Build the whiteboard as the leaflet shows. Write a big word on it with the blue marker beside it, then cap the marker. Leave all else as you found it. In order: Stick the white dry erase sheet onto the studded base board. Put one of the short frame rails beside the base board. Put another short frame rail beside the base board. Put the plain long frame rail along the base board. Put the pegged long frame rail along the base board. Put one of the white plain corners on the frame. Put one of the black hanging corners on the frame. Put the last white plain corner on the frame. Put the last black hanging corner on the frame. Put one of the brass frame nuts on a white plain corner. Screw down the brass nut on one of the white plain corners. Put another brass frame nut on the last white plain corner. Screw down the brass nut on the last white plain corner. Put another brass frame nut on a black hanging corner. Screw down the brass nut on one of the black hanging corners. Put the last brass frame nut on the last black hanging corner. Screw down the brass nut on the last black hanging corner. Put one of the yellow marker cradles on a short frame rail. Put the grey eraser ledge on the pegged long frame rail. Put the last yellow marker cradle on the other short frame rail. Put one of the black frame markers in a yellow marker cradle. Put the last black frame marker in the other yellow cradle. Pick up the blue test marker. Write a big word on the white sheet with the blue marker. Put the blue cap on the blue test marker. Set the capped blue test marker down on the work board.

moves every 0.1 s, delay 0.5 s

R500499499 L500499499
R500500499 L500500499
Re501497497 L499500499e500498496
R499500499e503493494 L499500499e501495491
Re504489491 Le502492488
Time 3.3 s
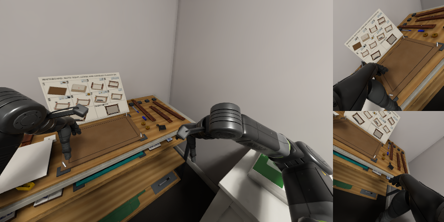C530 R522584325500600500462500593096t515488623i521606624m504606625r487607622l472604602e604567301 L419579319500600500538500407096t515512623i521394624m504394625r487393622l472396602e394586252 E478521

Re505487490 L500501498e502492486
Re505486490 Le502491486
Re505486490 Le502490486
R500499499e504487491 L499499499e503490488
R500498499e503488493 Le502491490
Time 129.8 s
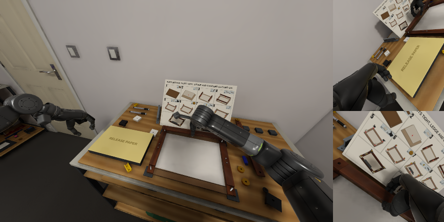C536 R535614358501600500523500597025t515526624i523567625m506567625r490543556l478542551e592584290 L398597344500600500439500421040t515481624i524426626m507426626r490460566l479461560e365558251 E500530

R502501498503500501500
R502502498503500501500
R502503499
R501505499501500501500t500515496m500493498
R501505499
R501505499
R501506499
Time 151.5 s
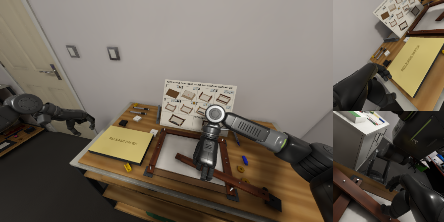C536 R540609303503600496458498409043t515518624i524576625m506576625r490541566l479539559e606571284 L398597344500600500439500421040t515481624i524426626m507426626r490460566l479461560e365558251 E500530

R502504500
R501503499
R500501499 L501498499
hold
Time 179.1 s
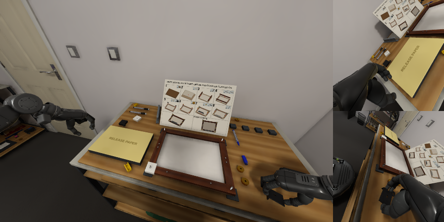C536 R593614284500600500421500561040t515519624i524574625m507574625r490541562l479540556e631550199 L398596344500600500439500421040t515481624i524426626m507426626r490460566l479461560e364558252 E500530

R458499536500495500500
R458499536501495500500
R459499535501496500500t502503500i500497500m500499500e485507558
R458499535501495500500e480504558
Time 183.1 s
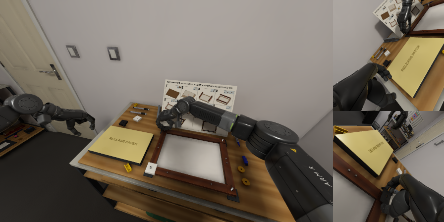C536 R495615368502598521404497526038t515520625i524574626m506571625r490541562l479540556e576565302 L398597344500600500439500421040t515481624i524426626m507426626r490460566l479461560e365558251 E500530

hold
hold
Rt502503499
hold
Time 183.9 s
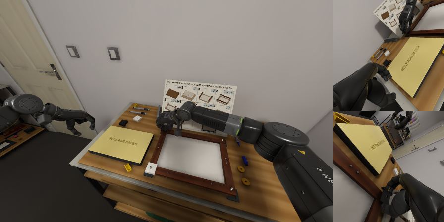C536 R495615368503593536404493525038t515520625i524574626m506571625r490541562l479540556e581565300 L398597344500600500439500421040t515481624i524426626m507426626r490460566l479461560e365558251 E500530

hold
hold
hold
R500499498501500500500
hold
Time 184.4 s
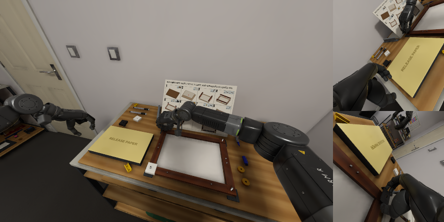C536 R495615368503593536404493525038t516519624i524574626m506571625r490541562l479540556e581565300 L398597344500600500439500421040t515481624i524426626m507426626r490460566l479461560e365558251 E500530

R501500498503500500500t499503499
R501501498504500500500
R500502498504499500500
R500502499503499500500
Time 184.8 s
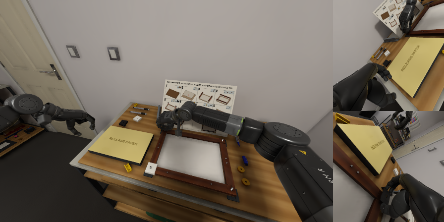C536 R496615368503593536404493526038t516519624i524574626m506571625r490541562l479540556e581565300 L398597344500600500439500421040t515481624i524426626m507426626r490460566l479461560e365558251 E500530

R500503499
R501503499
R501504500t502503500
R501504500
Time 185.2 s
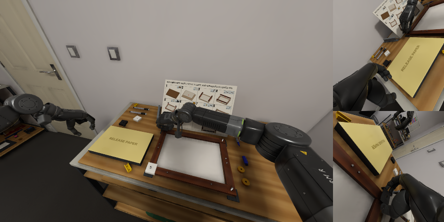C536 R496615368503592539404492525038t515519624i524574626m506571625r490541562l479540556e582565300 L398597344500600500439500421040t515481624i524426626m507426626r490460566l479461560e365558251 E500530

R500502500t500502500
R501501499
Ri500499499m500499500
Ri500499499
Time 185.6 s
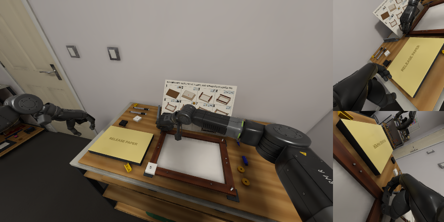C536 R495617368503591542403492524037t515520623i523573626m506571625r490541562l479540556e582566300 L398597344500600500439500421040t515481624i524426626m507426626r490460566l479461560e365558252 E500530

Ri500499500
hold
hold
hold
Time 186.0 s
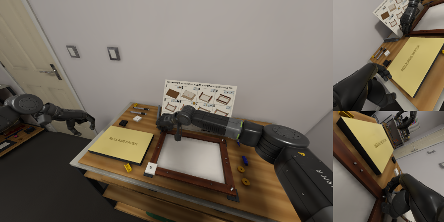C536 R495618368502591542403492524034t515523623i523571625m506572625r490541562l479540556e582567300 L398597344500600500439500421040t515481624i524426626m507426626r490460566l479461560e365558252 E500530

Rt500499501i501501500m500501501r500498503l501499503
R501499499
R501498499l500499503
R501496499r500500502
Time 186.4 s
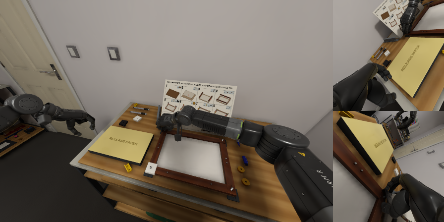C536 R495618368502591542403491524033t515523623i523571625m506571624r490541562l479540556e582567300 L398597344500600500439500421040t515481624i524426626m507426626r490460566l479461560e365558252 E500530

R501496499
R501496499m500499500
hold
hold
hold
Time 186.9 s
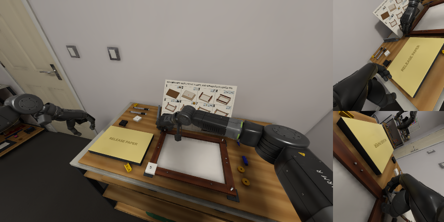C536 R495617368503591542403492524035t515522624i524572625m506573625r491539565l479539559e582567300 L398597344500600500439500421040t515481624i524426626m507426626r490460566l479461560e365558252 E500530

hold
R501500499
R501501499t500502500i500498500m500498500
Rt500503500i499499500m500499500r499501499
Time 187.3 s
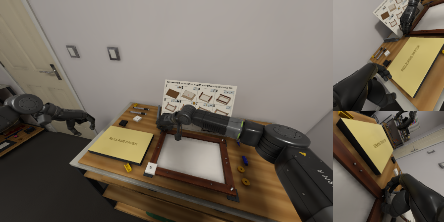C536 R495617368503591542403492524035t515522624i524572625m506572625r491540566l479539560e582566300 L398597344500600500439500421040t515481624i524426626m507426626r490460566l479461560e365558251 E500530

Rt500502500i500499500m500498500r499501500
R501499499500501500500t500502500r500501499
R500499498500502500500i500499500r500500499l500500499
R500499497500503500500r500500498l500500498
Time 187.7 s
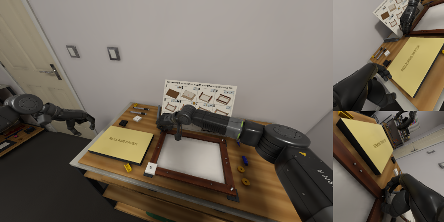C536 R495617368503591542403492524035t515522624i524572625m506572625r491540566l479539560e582566300 L398597344500600500439500421040t515481624i524426626m507426626r490460566l479461560e365558251 E500530

R500499497500504500500t500502500i499498500
R500499498500504500500m500498500
R500499498500503500500
Ri500499500
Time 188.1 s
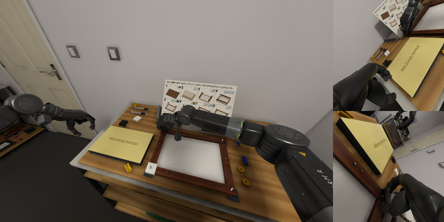C536 R495617368503591542404492525032t515524625i524571625m506571626r490540566l479539560e582567300 L398597344500600500439500421040t515481624i524426626m507426626r490460566l479461560e365558251 E500530

hold
hold
R500499498500502500500
R500499498500504500500r500500501
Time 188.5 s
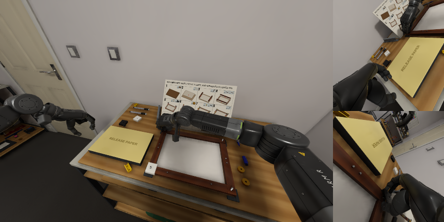C536 R495617367505591542405492530031t515525625i523570625m506570626r490540564l478539558e582567300 L398597344500600500439500421040t515481624i524426626m507426626r490460566l479461560e365558251 E500530

R499500497500505500500t500500499l501500501
R498499498500506500500
R498499498500506500500
R499499498500504500500
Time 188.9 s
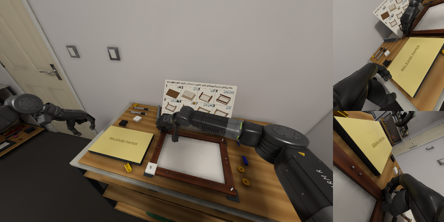C536 R495617367506591542405492531030t515525625i524571626m506570626r490540564l478539558e581567300 L398597344500600500439500421040t515481624i524426626m507426626r490460566l479461560e365558251 E500530

Rm500501500
hold
hold
R501499498t500501501m500499500
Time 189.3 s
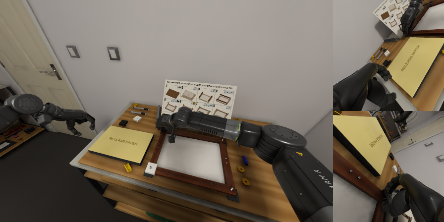C536 R494617366509591541408492539029t515525624i524570626m506569626r490540565l479539559e580567300 L398597344500600500439500421040t515481624i524426626m507426626r490460566l479461560e365558251 E500530

Rt500499501m500500499r500500501l500500501
R500499497
Rt500497500i500502500m500503500r500500501
R501499499498499500500t500497500i500503500
R502499500495498501500i500502500
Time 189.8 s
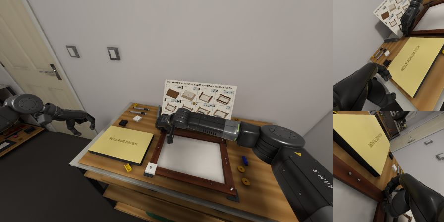C536 R494617366510591541409492540030t515525624i524570626m506570626r490540565l479539559e580567300 L398597344500600500439500421040t515481624i524426626m507426626r490460566l479461560e365558251 E500530

R503498501491496501500t500497500i500503500m500503500
R503498502489494502500m500502500
R503498503487493502500t500496500i500503500m500503500
R503498503486493502500t500498500
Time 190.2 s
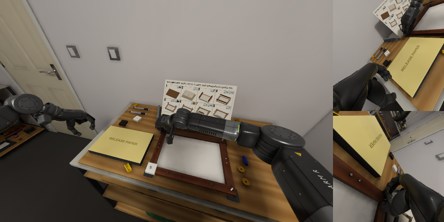C536 R494617365510591541409492540031t515524625i524570626m506570625r490540566l479539559e580568300 L398597344500600500439500421040t515481624i524426626m507426626r490460566l479461560e365558251 E500530

R503498502486493502500t500497500i500503500m500503500
R503498502486493502500
R502499502488494502500t500498500
R502499501491495501500
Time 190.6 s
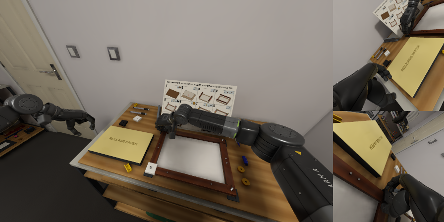C536 R494617366507595531407495536038t515520624i524574626m506574625r490540566l479539559e579566301 L398597344500600500439500421040t515481624i524426626m507426626r490460566l479461560e365558251 E500530

R502499500494496501500
R502498500496498501500
hold
R501499499499500500500
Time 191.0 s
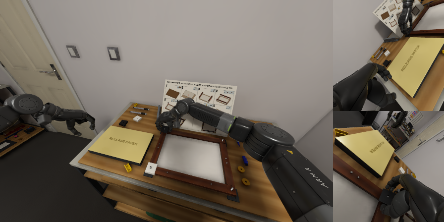C536 R495617367501600509403499526044t515517624i524577626m506577625r490540566l479539559e571568303 L398597344500600500439500421040t515481624i524426626m507426626r490460566l479461560e365558251 E500530

hold
hold
hold
R501498499503500499500t500496500i500504500m500504500
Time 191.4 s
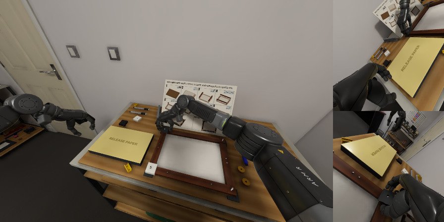C536 R495617367500600500402500521045t515517624i524577626m506577625r490540566l479539559e567568303 L398597344500600500439500421040t515481624i524426626m507426626r490460566l479461560e365558251 E500530

R501498498505501498500e506494500
R501498498509502496500
R500499497512503494500
R499499496514503493500
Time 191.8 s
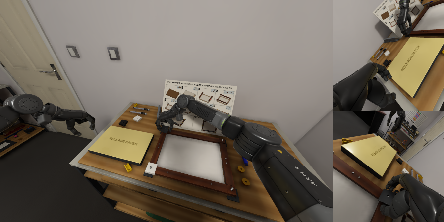C536 R495617367500600500402500521045t515517624i524577626m506577625r490540566l479539559e567568303 L398597344500600500439500421040t515481624i524426626m507426626r490460566l479461560e365558251 E500530

R500498496515503493500
R500499496516503493500
R500499496516503492500
R499500496515502493500
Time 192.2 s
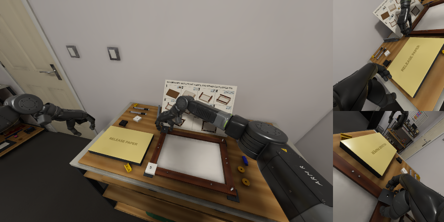C536 R495617367504599509403502523053t515513624i524581626m506581625r490540566l479539559e570566303 L398597344500600500439500421040t515481624i524426626m507426626r490460566l479461560e365558251 E500530

R499499497514502494500
R500500497511502495500
R500499498507501497500e498496501
R501499498
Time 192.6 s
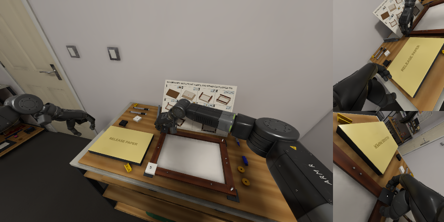C536 R495617366517593532405507529053t515513624i524581626m506581625r490540566l479539559e575561303 L398597344500600500439500421040t515481624i524426626m507426626r490460566l479461560e365558251 E500530

R501498499501500499500
hold
hold
hold
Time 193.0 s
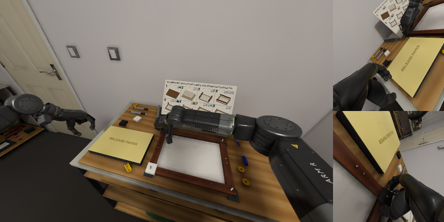C536 R495617366524586545406509533053t515513624i524581626m506581625r490540566l479539559e575560303 L398597344500600500439500421040t515481624i524426626m507426626r490460566l479461560e365558251 E500530

R501500500500501499500
R501501500500502498500t500504500i500497500m500497500
Rt500506500i500495500m500495500
R500499500m500495500
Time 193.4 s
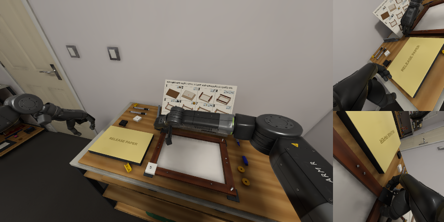C536 R495617366525585547406510533053t515513624i524581626m506581625r490540566l479539559e575559303 L398597344500600500439500421040t515481624i524426626m507426626r490460566l479461560e365558251 E500530

Rt500505500i500495500m500495500
Rt500504500i500495500m500495500
Ri500498500m500498500r500500499l500500499
Rr500500498l500501498
Rm500500499r500500497
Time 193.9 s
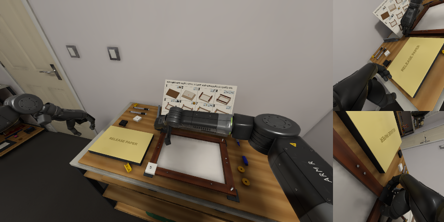C536 R495617366528584546407512535046t515517625i524578626m506577625r490540566l479539559e574559303 L398597344500600500439500421040t515481624i524426626m507426626r490460566l479461560e365558251 E500530

Rt501505499i500497499m500497499l501501498
Rr500501498
hold
hold
R502498499497499501500
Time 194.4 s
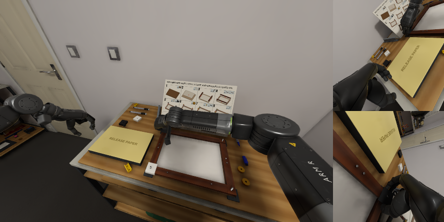C536 R495617366528584546407512535041t515519625i524575626m506575626r490540565l478539558e574559303 L398597344500600500439500421040t515481624i524426626m507426626r490460566l479461560e365558251 E500530

R502498500494499502500
R502497501491499504500
R502496502487498505500
R503495502484498506500
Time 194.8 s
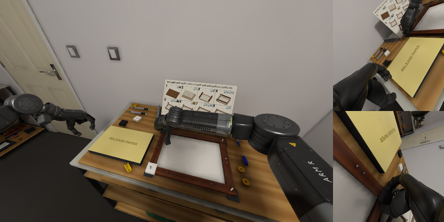C536 R495617366528584546407512535040t515519624i524574625m506574625r490541562l479540557e574559303 L398597344500600500439500421040t515481624i524426626m507426626r490460566l479461560e365558251 E500530

R502496502484498507500
R502497503483498507500
R502497503483498507500
R502497502484497506500
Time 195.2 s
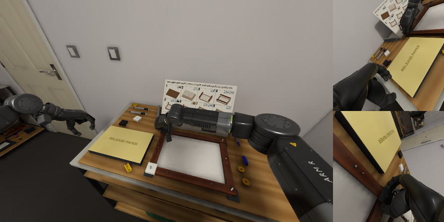C536 R495617366524590538406511532040t515519624i524575625m506574625r490541562l479540557e573559303 L398597344500600500439500421040t515481624i524426626m507426626r490460566l479461560e365558251 E500530

R502497502485498506500
R502498501489498505500
R502498500493499503500
R502499499496500501500
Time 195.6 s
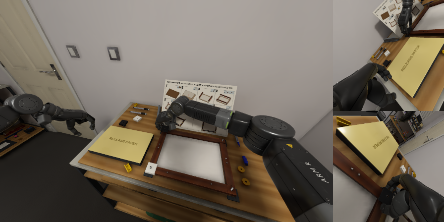C536 R495616367515597519404510527040t515519624i524575625m506574625r490541562l479540557e571561304 L398597344500600500439500421040t515481624i524426626m507426626r490460566l479461560e365558251 E500530

R501498499
R501499499500500500500
hold
hold
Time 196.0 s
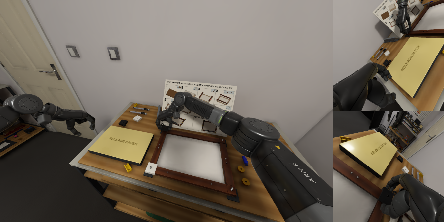C536 R496616367507600498403507522040t515519624i524575625m506574625r490541562l479540557e564564304 L398597344500600500439500421040t515481624i524426626m507426626r490460566l479461560e365558251 E500530

R501499499501500500500
Rt499504500r500500499l500500499
R501499499502500499500
R500500499503500498500
R500501499
R501501499
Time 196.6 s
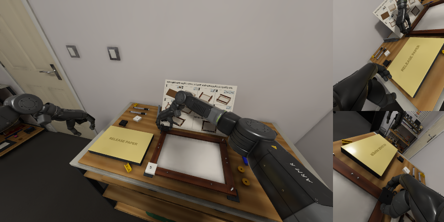C536 R496616367506600495403507522040t515519624i524575625m506574625r490541562l479540557e562564305 L398597344500600500439500421040t515481624i524426626m507426626r490460566l479461560e365558251 E500530

R502501499501500500500
R501501499
hold
R501500499
